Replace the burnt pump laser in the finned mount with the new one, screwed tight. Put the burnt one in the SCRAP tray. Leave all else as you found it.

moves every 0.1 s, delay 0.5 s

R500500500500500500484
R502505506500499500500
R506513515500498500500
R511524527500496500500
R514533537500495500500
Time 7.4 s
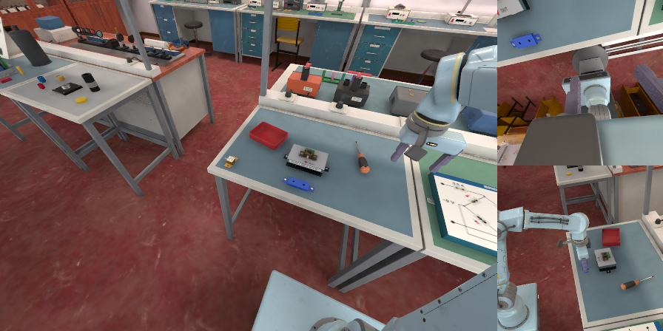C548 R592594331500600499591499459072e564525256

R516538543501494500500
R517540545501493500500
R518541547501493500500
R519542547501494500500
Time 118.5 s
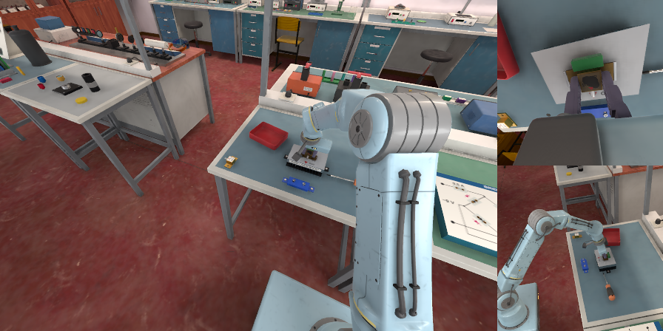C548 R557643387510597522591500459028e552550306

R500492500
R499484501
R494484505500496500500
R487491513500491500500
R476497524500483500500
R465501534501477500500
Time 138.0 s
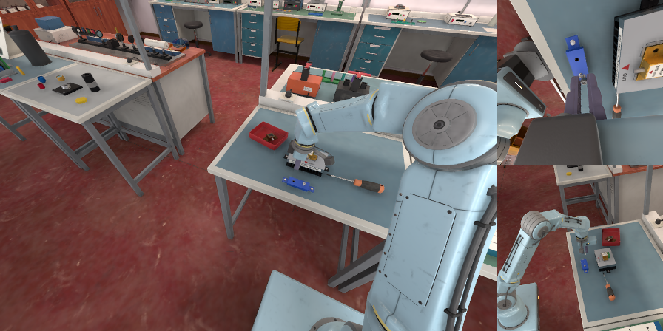C548 R544635366500600500542500591009e566544298

R505507512
R502510505
R500506501
hold
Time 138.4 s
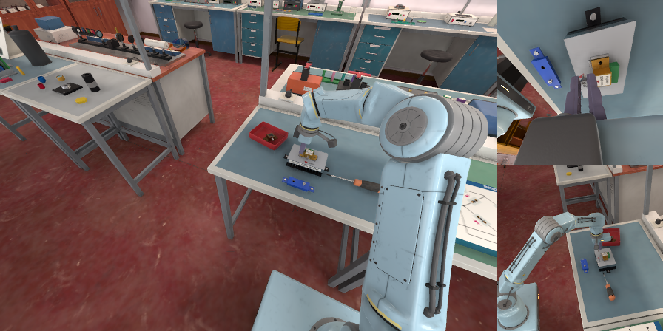C549 R551636384500600499542501591009e568555309

hold
hold
hold
hold
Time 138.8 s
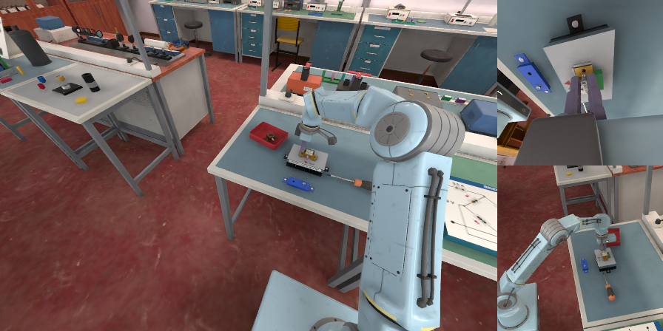C548 R553639387500600500542500591009e568558313

hold
R500502500
R500504500
R501505500
R501505500
R500504500
R500504500
R500504500
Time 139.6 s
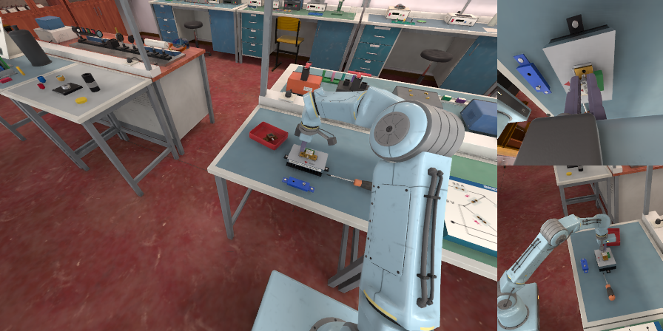C548 R553640387500600500542500591009e568558313

R500505500
R500505500
R500500500
hold
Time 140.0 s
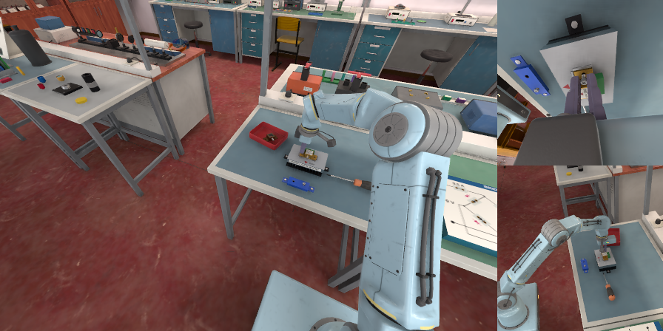C548 R553642387500600500542500591009e569559313

hold
hold
hold
hold
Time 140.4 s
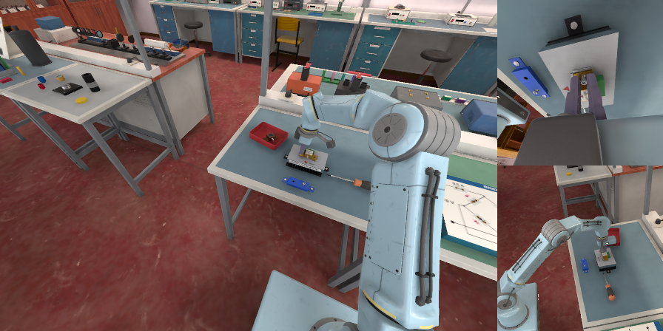C548 R553643387500600500542500591009e569559314

hold
R500501500
hold
hold
hold
R501502500
hold
R501504500
R501505500
R500500500
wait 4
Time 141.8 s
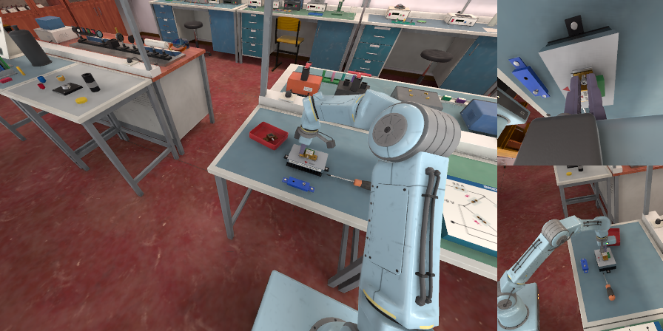C548 R553643387500600500542500591009e569560314

hold
R501501500
hold
hold
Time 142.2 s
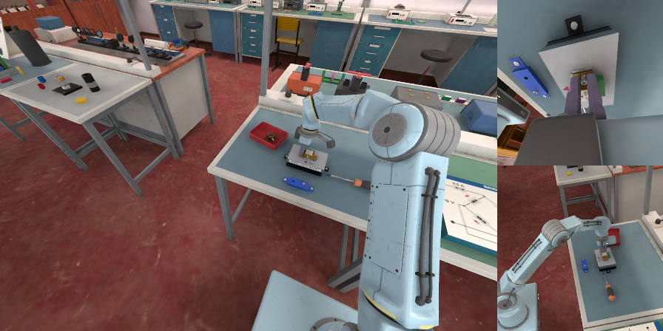C548 R553643387500600500542500591009e569559314

hold
hold
R501502500
R501503500
R501504500
R501505500
R501500500
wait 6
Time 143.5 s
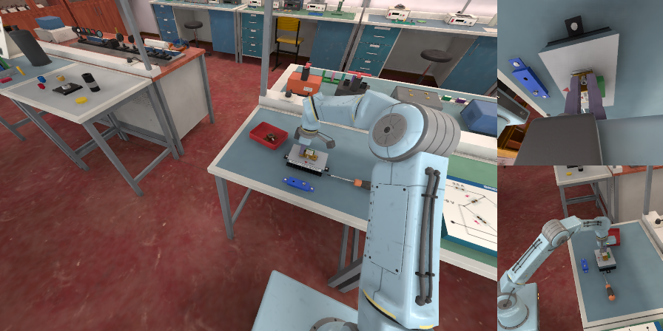C549 R553643387499600500542500591009e569559313

R500500500
R499500500
R499501500
R499503500
R499504500
R500504500
R500504500
R500503500
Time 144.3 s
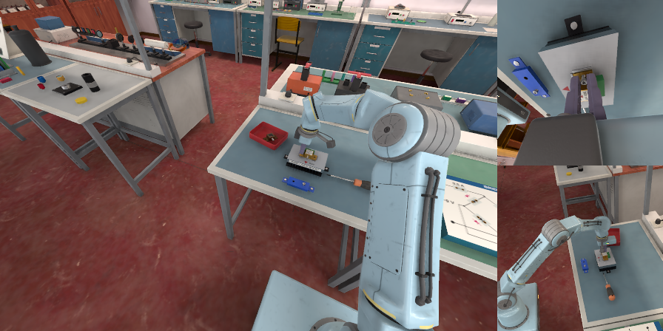C548 R553643387500600500542500591009e569559314

R500503500
R500500500
hold
hold
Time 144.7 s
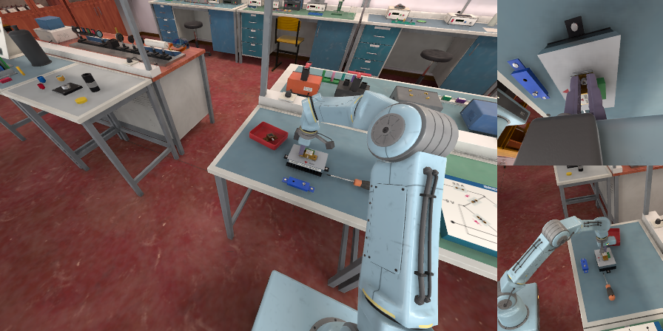C548 R553644387500600500542500591009e569560314

hold
hold
hold
R500500500500500500510
R500500500500500500505
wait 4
R500493500
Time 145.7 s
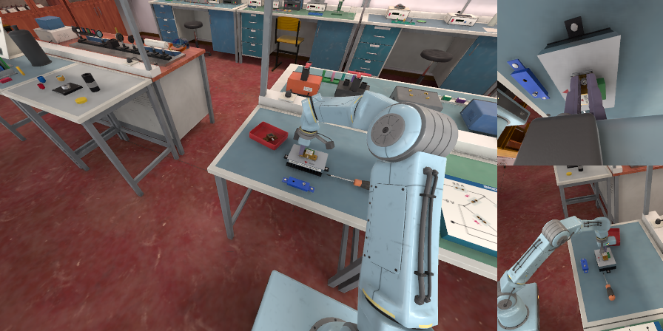C548 R553644387500600500542500591017e569560314

R500485498
R500480494500499500503
R499483488
R499490475
R499496460
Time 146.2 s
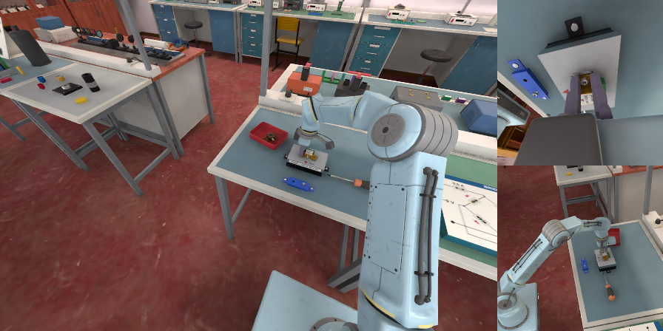C549 R553642387500600500542500591014e568560314

R499499449
R498501446
R499501453500500499500
R500503463
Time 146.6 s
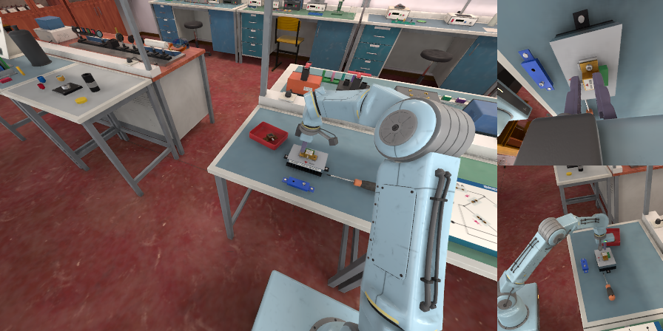C549 R552636379500600500541500591017e569553308

R499512477
R500521487
R500526496
R500525499
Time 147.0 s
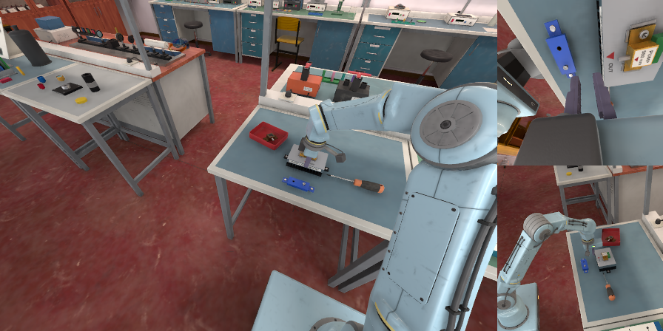C548 R552637358500600500541499591017e569541293

R500519501
R500513500
R500507500
hold
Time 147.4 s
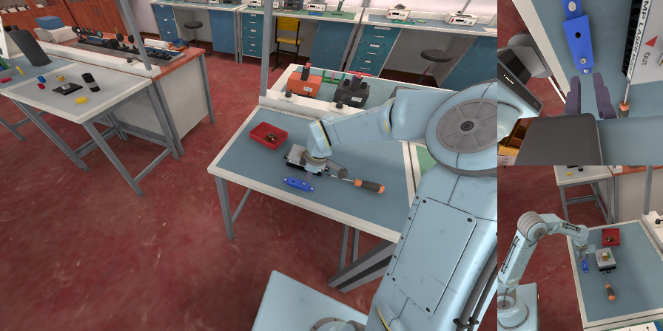C548 R552644352500600500541500591017e569540292

hold
hold
hold
hold
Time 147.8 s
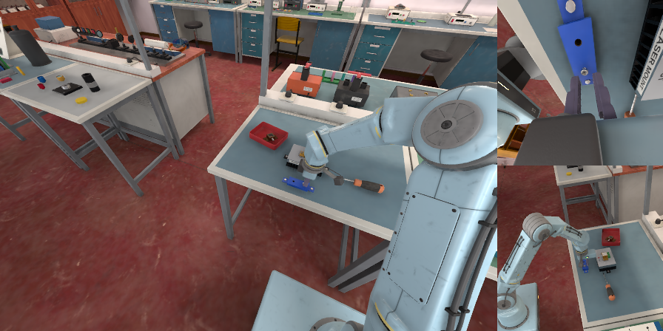C549 R552651353500600500541500591017e569543296

hold
R500503500500501500500
R500506500
R500505501
R501502502
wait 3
